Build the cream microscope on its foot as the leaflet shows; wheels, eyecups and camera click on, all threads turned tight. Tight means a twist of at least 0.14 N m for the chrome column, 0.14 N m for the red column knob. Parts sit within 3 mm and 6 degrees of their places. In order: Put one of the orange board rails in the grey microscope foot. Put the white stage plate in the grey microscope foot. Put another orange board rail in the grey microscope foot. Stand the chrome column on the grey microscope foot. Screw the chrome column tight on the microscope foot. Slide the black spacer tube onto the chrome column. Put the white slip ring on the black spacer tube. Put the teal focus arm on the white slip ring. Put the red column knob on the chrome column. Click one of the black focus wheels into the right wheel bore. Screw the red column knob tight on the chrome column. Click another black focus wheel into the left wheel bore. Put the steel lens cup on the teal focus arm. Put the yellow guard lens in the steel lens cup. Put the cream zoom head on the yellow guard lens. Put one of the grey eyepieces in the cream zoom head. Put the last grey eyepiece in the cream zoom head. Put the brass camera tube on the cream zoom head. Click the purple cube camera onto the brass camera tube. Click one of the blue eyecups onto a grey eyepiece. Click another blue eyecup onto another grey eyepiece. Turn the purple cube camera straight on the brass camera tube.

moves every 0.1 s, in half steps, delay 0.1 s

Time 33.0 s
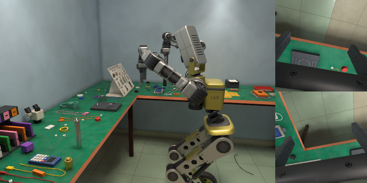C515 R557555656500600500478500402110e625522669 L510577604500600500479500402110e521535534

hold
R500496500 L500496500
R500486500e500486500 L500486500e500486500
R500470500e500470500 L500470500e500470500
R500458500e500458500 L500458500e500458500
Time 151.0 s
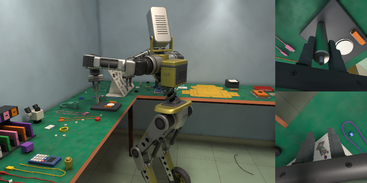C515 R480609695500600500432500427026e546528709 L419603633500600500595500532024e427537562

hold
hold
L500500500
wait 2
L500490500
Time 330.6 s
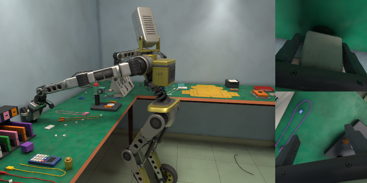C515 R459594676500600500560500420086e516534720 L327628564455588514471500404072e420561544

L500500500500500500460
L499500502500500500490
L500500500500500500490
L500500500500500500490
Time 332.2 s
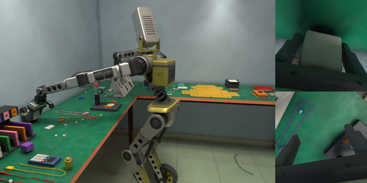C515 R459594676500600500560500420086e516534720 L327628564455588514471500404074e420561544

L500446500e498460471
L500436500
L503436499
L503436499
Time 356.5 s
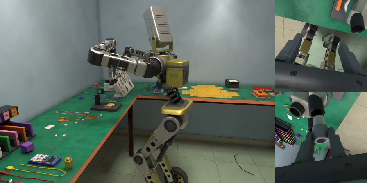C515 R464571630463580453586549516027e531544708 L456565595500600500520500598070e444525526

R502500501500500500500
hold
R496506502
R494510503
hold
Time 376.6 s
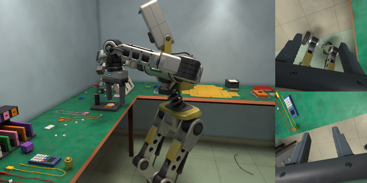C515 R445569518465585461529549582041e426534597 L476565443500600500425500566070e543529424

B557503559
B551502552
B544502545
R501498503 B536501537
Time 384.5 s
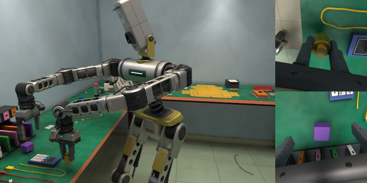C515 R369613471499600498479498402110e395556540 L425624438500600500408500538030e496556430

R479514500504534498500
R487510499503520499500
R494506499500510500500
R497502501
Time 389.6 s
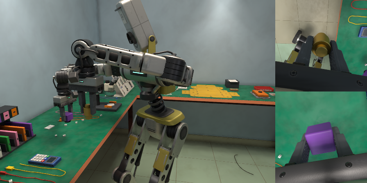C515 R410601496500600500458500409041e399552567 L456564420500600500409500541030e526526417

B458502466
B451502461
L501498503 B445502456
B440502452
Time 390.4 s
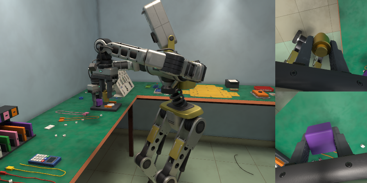C515 R444601558500600500435500424041e452552629 L467564472500600500423500564030e534526450

L498500499 B430504443
B431504445
B434503448
L501500498 B438503450
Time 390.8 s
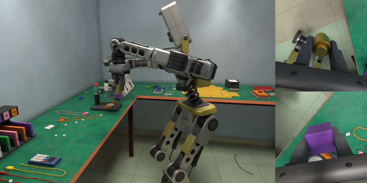C515 R472601590500600500424500436041e492552659 L480564502500600500435500576030e542526469

B442502453
B448502458
B454502464
B461501469
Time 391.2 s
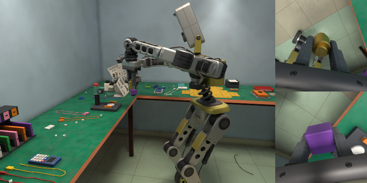C515 R497601611500600500416500446041e526552677 L494564523500600500446500584030e551526482

R499500497 B469501475
B478500482
R498500496 L499502497 B487500490
B496500495
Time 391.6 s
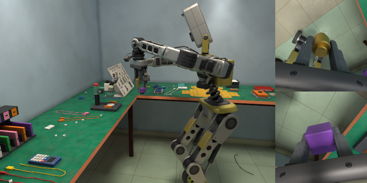C515 R509601620500600500413500451041e541552684 L501564531500600500450500587030e556526487

B505500492
B514500481
B523499468
R498500503 B531499455
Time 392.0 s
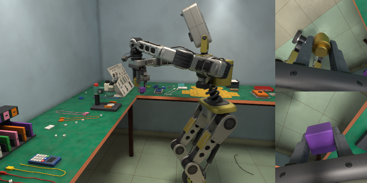C515 R506601624500600500410500456041e541552687 L494564537500600500455500589030e546526490

L496500502 B538498445
B544497436
B549497430
B552497426
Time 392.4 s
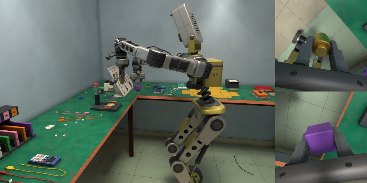C515 R497601644500600500404500473041e544552698 L469564560500600500472500596030e512526504

B554496424
R502500501 B553496424
R501502503500502500500 L501500503 B551496426
B547497432
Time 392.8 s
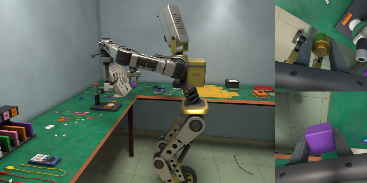C515 R491601669500600500400500496041e549552711 L444564593500600500495500600030e474526529

R501498498500500500500 B542498439
R501498498 B536498448
L502498497 B529499459
B520499471
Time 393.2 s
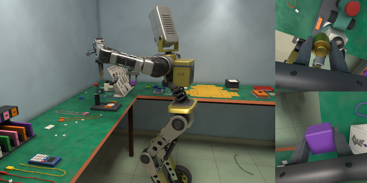C515 R490601687500600500401500512041e554552719 L432564620500600500511500599030e451526552

R499498497 B511500484
R499498497 L500498496
hold
hold
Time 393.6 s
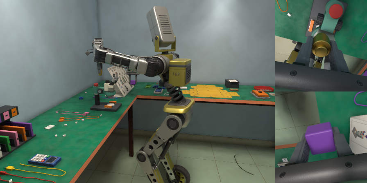C515 R490601689500600500401500515041e555552720 L430564624500600500514500599030e447526556

hold
hold
hold
L525506510501496503500
L552512518501490503500
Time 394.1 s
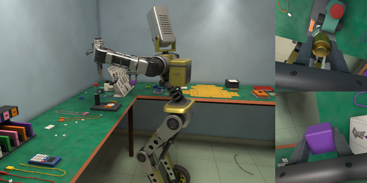C515 R490601689500600500401500515041e555552720 L431564624500600500513500599030e447526556

L560518521501488503500
L552524518501490503500
L531532514
L513534505500498500500
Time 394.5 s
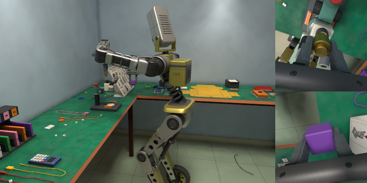C515 R490601689500600500401500515041e555552720 L442569628497600501506499600030e447528557

L502522501
L500508500
hold
hold
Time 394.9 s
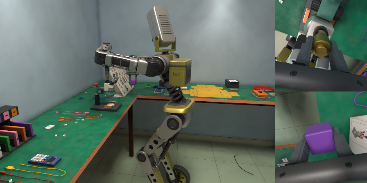C515 R490601689500600500401500515041e555552720 L443573629497600501505499600030e447530557

hold
hold
hold
L500498500
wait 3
L501506498500498500500
L501512498500496500500
L499510497500496500500
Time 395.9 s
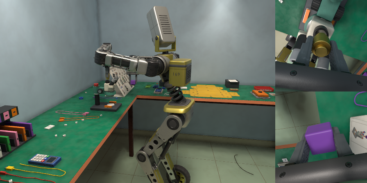C515 R490601689500600500401500515041e555552720 L443574628497600501504500600030e447530557

hold
L500500500
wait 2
L500502500
L499506502
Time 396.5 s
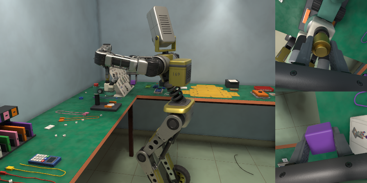C515 R490601689500600500401500515041e555552720 L443575628497600501503499600030e446531557

L499510502
L500512500
L500508500
hold
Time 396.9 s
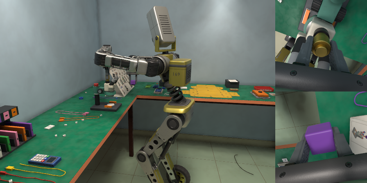C515 R490601689500600500401500515041e555552720 L443577628497600501503499600030e446532557

L500500500
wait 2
L500504500
L500510500
L500512500e500498496
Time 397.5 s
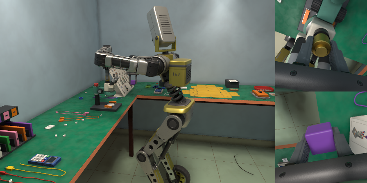C515 R490601689500600500401500515041e555552720 L443578628497600501503499600030e446532557

L500510500
hold
L500502500
hold
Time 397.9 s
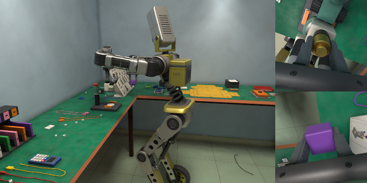C515 R490601689500600500401500515041e555552720 L443579628497600501503499600030e446532556

hold
L500500500500500500514
hold
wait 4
L500488500
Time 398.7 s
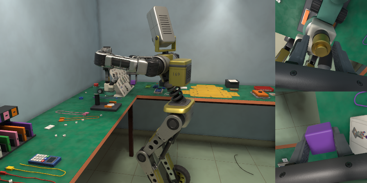C515 R490601689500600500401500515041e555552720 L443579628497600501503499600044e446532556

L502464501
L502442501
L503432499
L503444499
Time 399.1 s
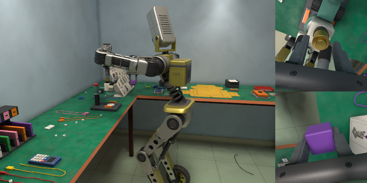C515 R490601689500600500401500515041e555552720 L443571629497600501503499600044e447527557

L501472498
hold
hold
hold
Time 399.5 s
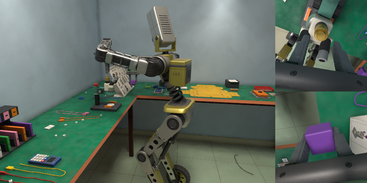C515 R490601689500600500401500515041e555552720 L443565628497600501503499600044e448526558

R489464487 L514494471
R477428473500502500500 L531488439
R468402459 L543482414499500497500e500492419
R464392454502502501500e439442481 L549482403e505494411
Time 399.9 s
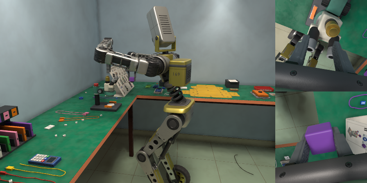C515 R486588684500600500401500515041e548548719 L449563617497600501503499600044e447525547

R457390450e439412474 L552482398499500497500e512496408
R452396442499502502500e440400463 L553480397499500497500e517500406
R443412430499502502500e434414450 L552480398e523502412
R435430421e428426437 L551482404498500496500e527504417
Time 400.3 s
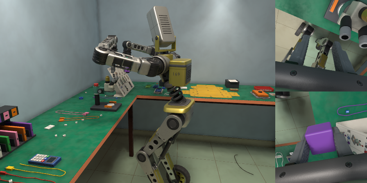C515 R476566672499600500401499517041e534529711 L460559596498600501503499600044e451525527

R426450411502502501500e423440425 L540486424
R422468407501504503500e421458417 L527490446
R420486403e422480411 L514494471
R418496402499502502500e425490401
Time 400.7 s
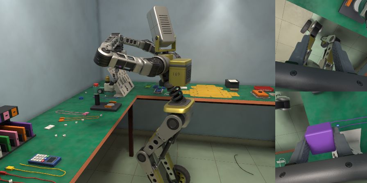C515 R460558652499600501402499519041e517520693 L466556584499600500503500600044e455526516

R421504406499502502500e433496396
R429508415501502503500
R451524444
R474536473
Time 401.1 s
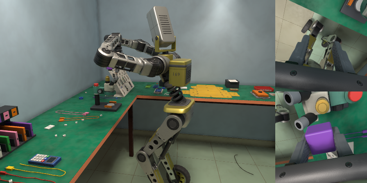C515 R445560634498600501402498520041e505520673 L466556583500600500503500600044e455526517

R490528494
hold
R500502500
hold
hold
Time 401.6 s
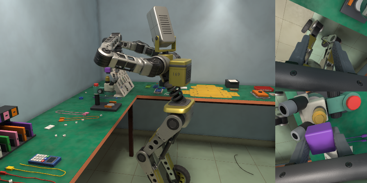C515 R444564633497600501402497520041e504522672 L466556583500600500503500600044e455526517

R502500501
R501502491
R493506475
R492510470
R497516482
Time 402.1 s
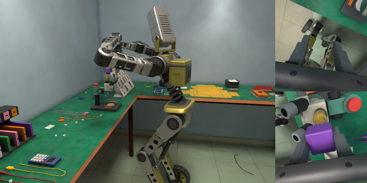C515 R443565630498600501402498520041e503523669 L466556584500600500503500600044e455526517

R498516496499502502500
R499508502
hold
hold
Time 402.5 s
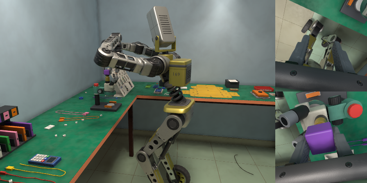C515 R443567629497600501402497521041e503524669 L466556584500600500503500600044e455526517

hold
R500500500
R498502499
R499506497
R501510498
R500512500
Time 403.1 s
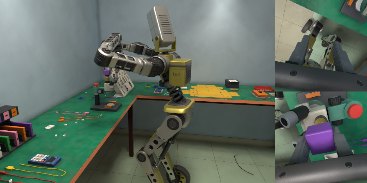C515 R443568628497600501402497521041e502524669 L466556583500600500503500600044e455526517

R499510502498500499500
R500506500
hold
hold
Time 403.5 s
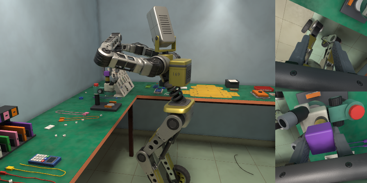C515 R443570628497600500402497521041e502525670 L466556583500600500503500600044e455526517

R500508500
R500516500
R500524500
R499532502
R499538502
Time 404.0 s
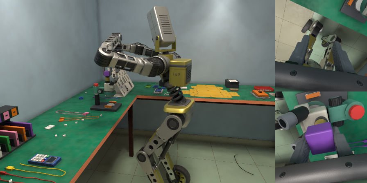C515 R443570629496600500402496521041e502526670 L467556583500600500503500600044e455526517

R498544499
R498546499
hold
hold
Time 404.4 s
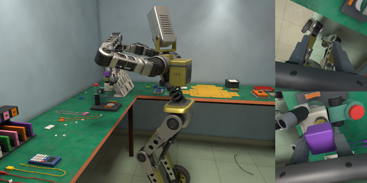C515 R443570628496600500402496521041e502526670 L467556583499600500503500600044e455526516

R499536502
R499526502
R500518500
R500508500e500496500
R502498501
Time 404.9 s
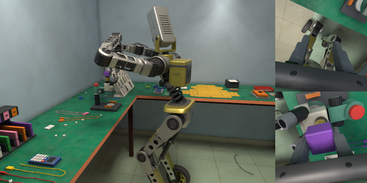C515 R443570629497600500402497521041e502525670 L466556583500600500503500600044e455526517

R502490501
R503488499
hold
hold
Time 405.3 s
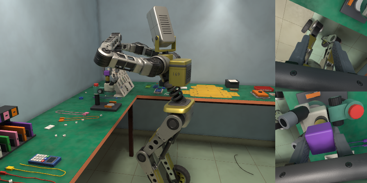C515 R443569629497600500402497521041e503524670 L466556583500600500503500600044e455525517

hold
R500508500
R500514500
hold
R502504501
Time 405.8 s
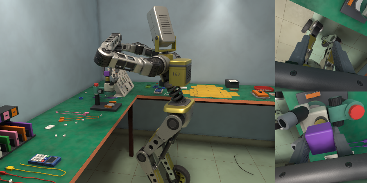C515 R443570629497600500402497521041e502525670 L466556583500600500503500600044e455525517

hold
hold
R500504500501500498513
hold
hold
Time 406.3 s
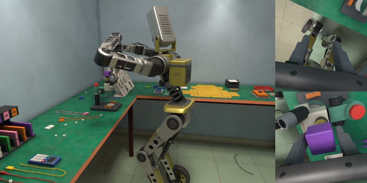C515 R443571629498600501402498521054e502525670 L466556583500600500503500600044e455526517

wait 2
R500500500
R500490500 L500488500
R502472501 L500468500
R502442501 L500454500e510468503
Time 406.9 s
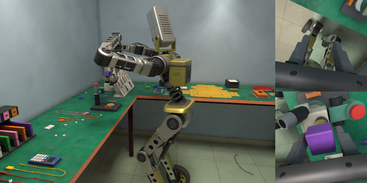C515 R443569629498600501402498521054e502524669 L466555583500600500503500600044e455524517

R502414501 L500454500e514462499
R503404499 L500468500e512472500
R503416499 L500486500
R500442500 L500498500
